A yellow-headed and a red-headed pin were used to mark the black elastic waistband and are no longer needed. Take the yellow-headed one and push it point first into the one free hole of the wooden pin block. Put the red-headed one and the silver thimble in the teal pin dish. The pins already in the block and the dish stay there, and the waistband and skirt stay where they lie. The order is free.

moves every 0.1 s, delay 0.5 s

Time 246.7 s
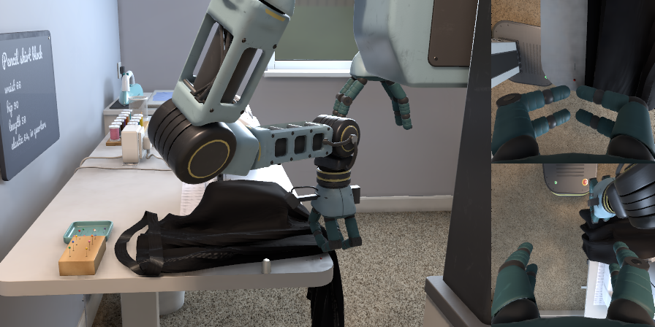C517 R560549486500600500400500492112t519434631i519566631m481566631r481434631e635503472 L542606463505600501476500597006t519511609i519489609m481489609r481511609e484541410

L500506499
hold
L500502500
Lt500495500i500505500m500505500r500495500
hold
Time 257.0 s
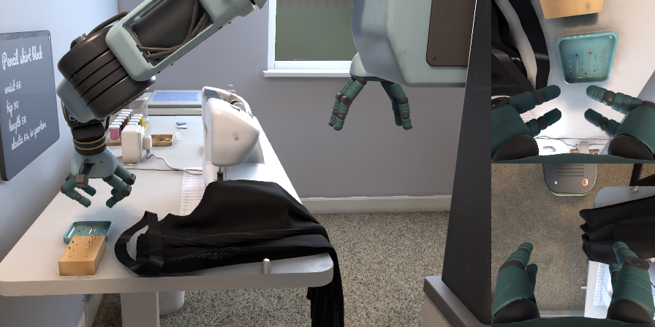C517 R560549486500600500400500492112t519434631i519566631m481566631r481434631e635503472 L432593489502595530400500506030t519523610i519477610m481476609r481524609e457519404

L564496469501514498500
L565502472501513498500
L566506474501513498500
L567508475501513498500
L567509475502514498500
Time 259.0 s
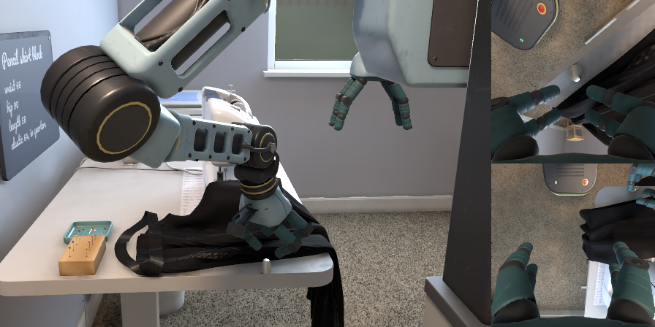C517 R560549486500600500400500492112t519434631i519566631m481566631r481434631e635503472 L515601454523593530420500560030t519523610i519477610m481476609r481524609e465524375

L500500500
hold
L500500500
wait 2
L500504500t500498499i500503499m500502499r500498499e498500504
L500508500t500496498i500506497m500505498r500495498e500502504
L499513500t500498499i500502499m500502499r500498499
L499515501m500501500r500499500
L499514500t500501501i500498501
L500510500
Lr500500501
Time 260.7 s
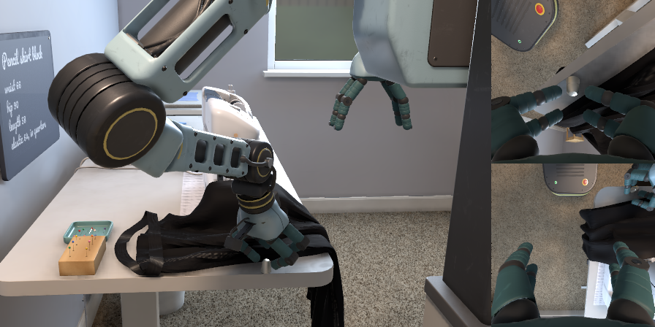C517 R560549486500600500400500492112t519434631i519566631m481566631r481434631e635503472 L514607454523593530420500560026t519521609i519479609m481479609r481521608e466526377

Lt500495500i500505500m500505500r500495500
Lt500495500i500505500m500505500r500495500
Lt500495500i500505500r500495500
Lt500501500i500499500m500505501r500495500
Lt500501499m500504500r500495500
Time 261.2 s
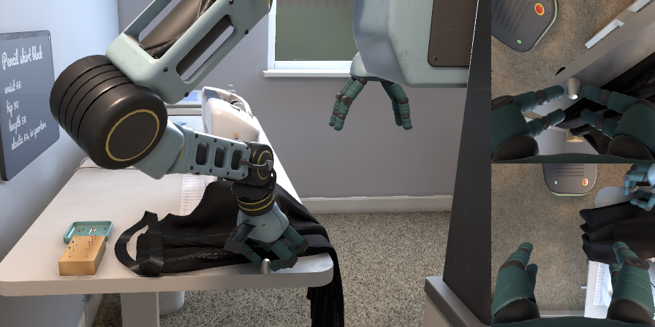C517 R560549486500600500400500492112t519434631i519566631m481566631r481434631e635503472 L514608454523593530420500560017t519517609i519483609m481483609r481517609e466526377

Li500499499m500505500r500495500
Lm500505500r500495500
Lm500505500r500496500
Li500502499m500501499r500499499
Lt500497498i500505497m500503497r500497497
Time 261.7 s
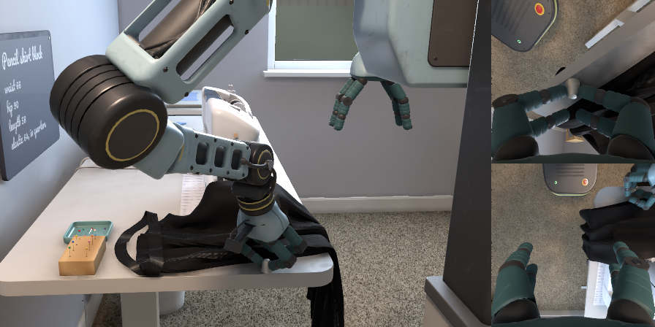C517 R560549486500600500400500492112t519434631i519566631m481566631r481434631e635503472 L514608454523593530420500560013t519514610i519485610m481489609r481510609e466526377

Lt500496498i500506497r500496496
Lt500497499i500504499r500497498
Li500503499
hold
Li500504498r500497498
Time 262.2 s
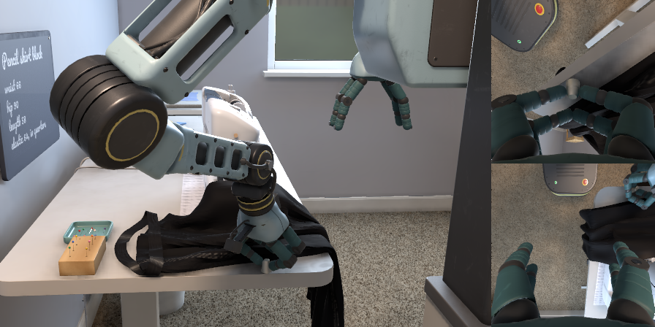C517 R560549486500600500400500492112t519434631i519566631m481566631r481434631e635503472 L514608454523593530420500560012t519514609i519485609m481493609r481506609e466526377

Lm500503498
L501498500t500497499r500496498
L501494500
L501487500m500504498
L501480499t500497498i500505497
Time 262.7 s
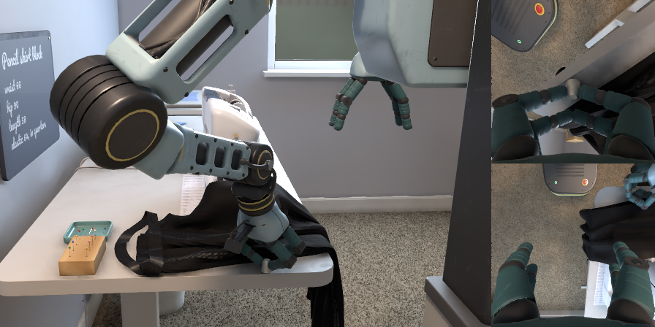C517 R560549486500600500400500492112t519434631i519566631m481566631r481434631e635503472 L514608454523593530420500560010t519513609i519486609m481493608r481506608e466526377

L501478499r500496497
L501480499
L501486499t500497498m500505497r500495497
Li500506497
L501497499
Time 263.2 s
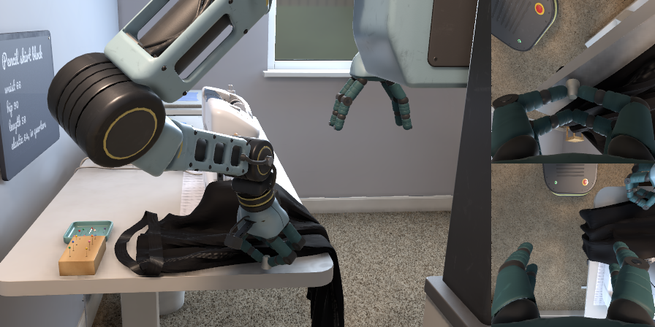C517 R560549486500600500400500492112t519434631i519566631m481566631r481434631e635503472 L514604454523593530420500560010t519513609i519486609m481493608r481505608e465525376

Lt500496498
Lr500495496
Li500506496m500505496
L496497500500499500500
L489493503499497500500m500506496r500494496
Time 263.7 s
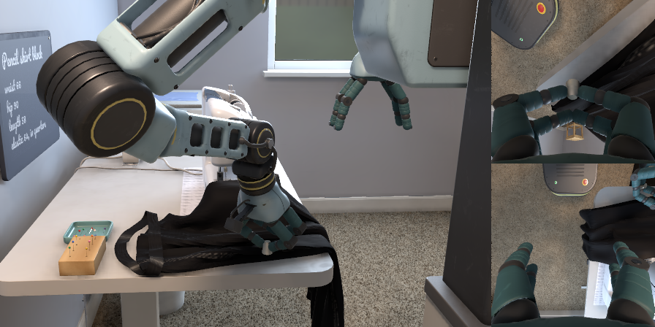C517 R560549486500600500400500492112t519434631i519566631m481566631r481434631e635503472 L514599454523593530420500560009t519512609i519487609m481494608r481505609e464523376

L476486506499494500500i500507496
L463480511499491501500t500496497
L452479515499488501500e480473505
L445483519499487501500i500507495r500494495e482474507
L442488521499486501500t500495497i500508495m500507495r500493495e485479508
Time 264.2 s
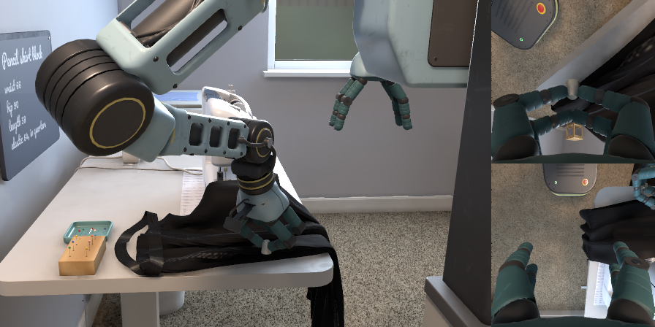C517 R560549486500600500400500492112t519434631i519566631m481566631r481434631e635503472 L512598454522593530420500559009t519512609i519487609m481494608r481505608e463522376

L441491523499486501500e489485508
L441493523499485501500e492490509
L440493524500485501500
L440494523500485501500
L440494523500486501500
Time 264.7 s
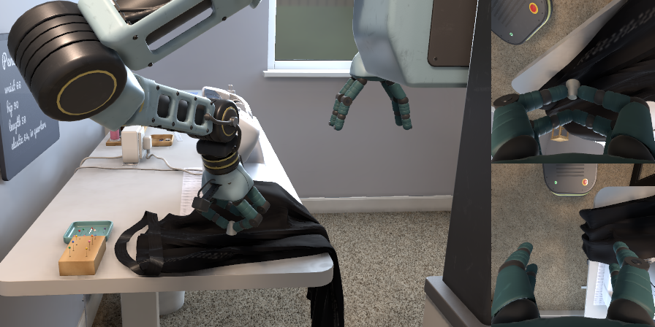C517 R560549486500600500400500492112t519434631i519566631m481566631r481434631e635503472 L493591461517593531411501546009t519512608i519487609m481494608r481505608e456512378

L439496522500486501500
L439500520501486501500
L438505517501485501500
L438509514501485501500
L438512512501485501500
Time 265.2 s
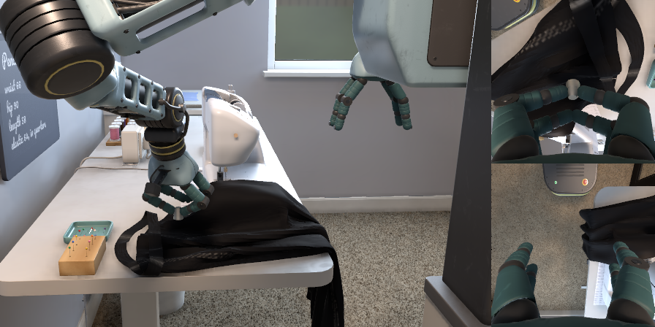C517 R560549486500600500400500492112t519434631i519566631m481566631r481434631e635503472 L467589471510594533403501526009t519512608i519487609m481494608r481505608e453509382

L439514511501486501500
L446517509501487501500
L458520507501490501500
L473521504501493502500
L488519502
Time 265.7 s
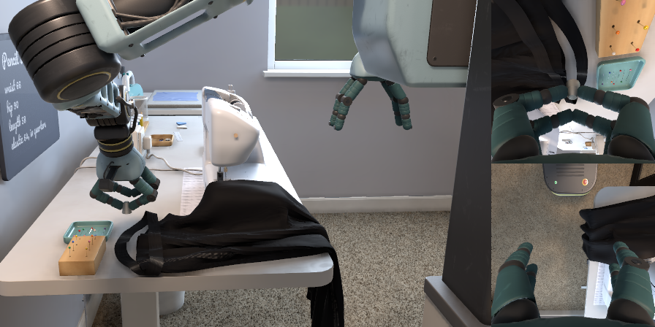C517 R560549486500600500400500492112t519434631i519566631m481566631r481434631e635503472 L440591479503594535400501505009t519512608i519487609m481494608r481505608e453513389

L497514500
L501507499500500501500
hold
hold
hold
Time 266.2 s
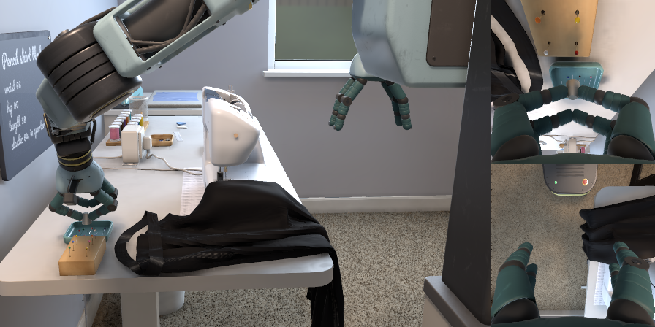C517 R560549486500600500400500492112t519434631i519566631m481566631r481434631e635503472 L423599482498593536400501492009t519512608i519487609m481494608r481505608e457519399

L501502500
L500504500
L500507500
L500508500
L501509500
L501508500
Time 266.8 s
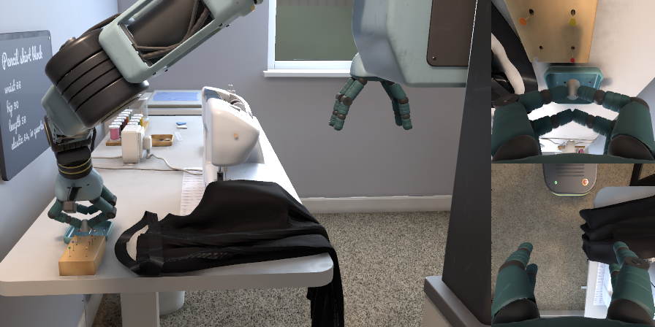C517 R560549486500600500400500492112t519434631i519566631m481566631r481434631e635503472 L423601482497593536400500492009t519512608i519487609m481494608r481505608e458521400

L501506499
L501504499
hold
Lt500497498i500506496m500505496r500495496
Lt500499500i500502499m500502499r500498499
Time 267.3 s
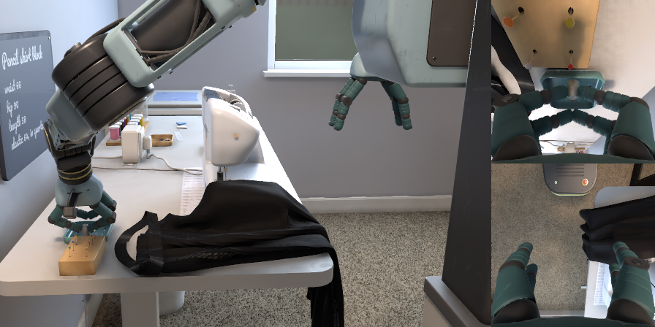C517 R560549486500600500400500492112t519434631i519566631m481566631r481434631e635503472 L423605483497593536400500492009t519512608i519487609m481494608r481505608e459523402

Lt500501500i500499500m500499500r500501500
Lt500503500i500497500m500497500r500503500
Lt500505500i500495500m500495500r500505500
Lt500507500i500494500m500491500r500511500
Lt500503500i500497500m500492500
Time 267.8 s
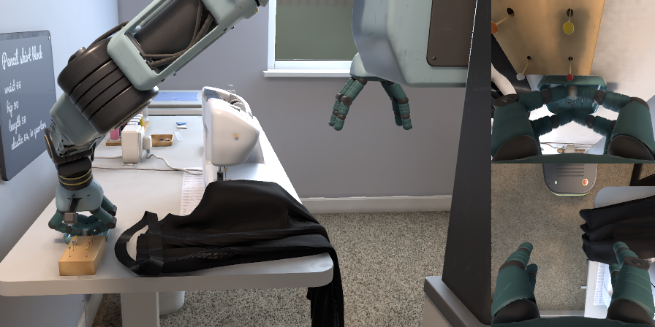C517 R560549486500600500400500492112t519434631i519566631m481566631r481434631e635503472 L422607483497593536400500492009t519512608i519487609m481494608r481505608e460523403

Li500501500
Li500502500m500497500
Lt500499500
hold
hold
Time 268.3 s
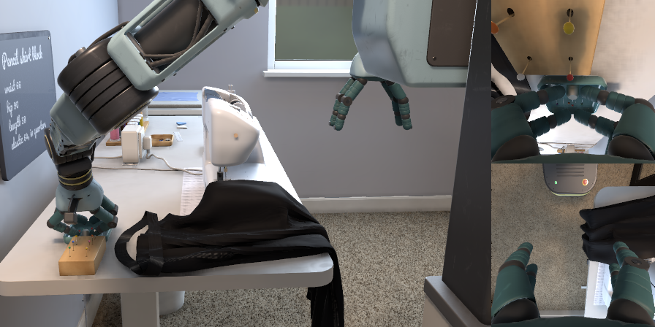C517 R560549486500600500400500492112t519434631i519566631m481566631r481434631e635503472 L422607483497593536400500492021t519519609i519481609m481487609r481513609e460523403

L501495499
L501491499
L503482497
L505473493
L509462487
L514456482
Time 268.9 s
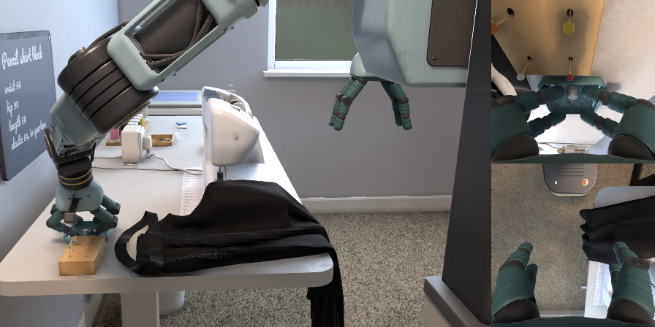C517 R560549486500600500400500492112t519434631i519566631m481566631r481434631e635503472 L423607483497593536400500492019t519518609i519483609m481483609r481518609e460523403

L516459482
L515467485e489475477
L510480491
hold
hold
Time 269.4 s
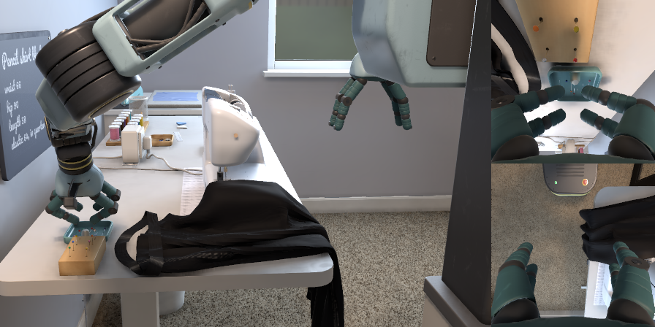C517 R560549486500600500400500492112t519434631i519566631m481566631r481434631e635503472 L424595479496593536400500491019t519518609i519483609m481483609r481518609e454515393

L501498499
hold
hold
hold
hold
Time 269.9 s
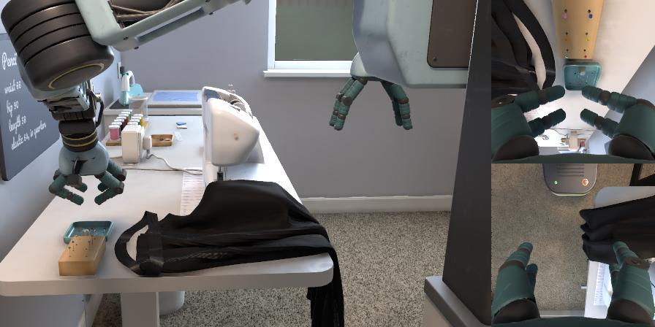C517 R560549486500600500400500492112t519434631i519566631m481566631r481434631e635503472 L428587476497593536400500492019t519518609i519483609m481483609r481518609e452509387

L501498498
hold
hold
hold
hold
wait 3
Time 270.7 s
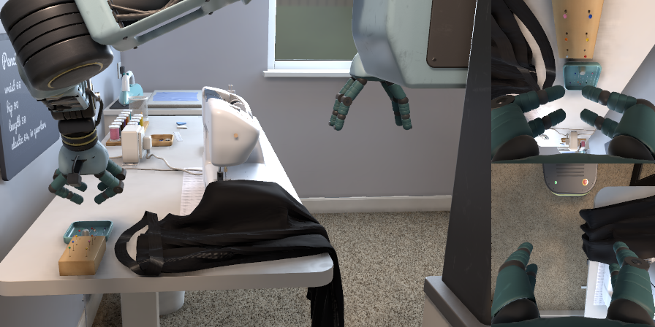C517 R560549486500600500400500492112t519434631i519566631m481566631r481434631e635503472 L428587476497593536400500492019t519518609i519483609m481483609r481518609e451508387

hold
hold
hold
hold
hold
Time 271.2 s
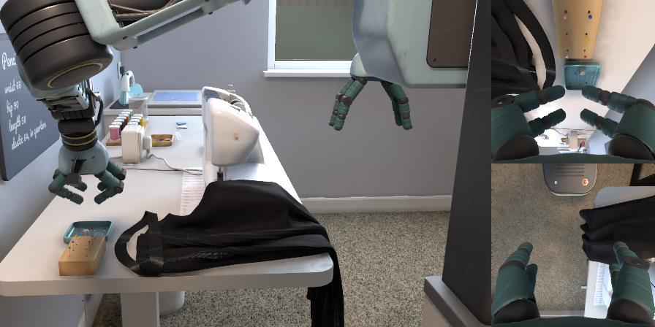C517 R560549486500600500400500492112t519434631i519566631m481566631r481434631e635503472 L428587476497593536400500492019t519518609i519483609m481483609r481518609e451508387

hold
hold
hold
hold
hold
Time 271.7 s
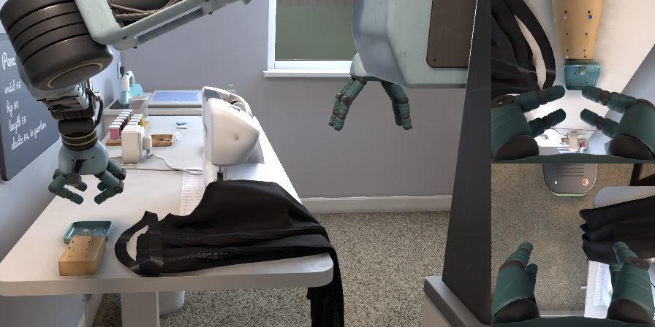C517 R560549486500600500400500492112t519434631i519566631m481566631r481434631e635503472 L428587476497593536400500492019t519518609i519483609m481483609r481518609e451508387

done
